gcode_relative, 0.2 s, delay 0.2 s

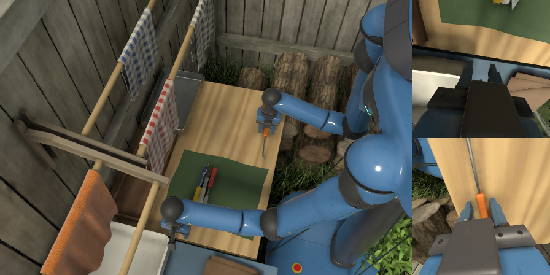R 357 -241 18, 0 0 -100, 100 8 0, 42. L 565 301 77, 0 0 -100, -100 0 0, 37. Base. Camera 289 687 1423, 19 -50 -85, -96 -28 -5

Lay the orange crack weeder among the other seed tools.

T1 G91 G1 X-0.1 Y0.0 Z0.8 A0.0 B0.0 C0.0 S0.5
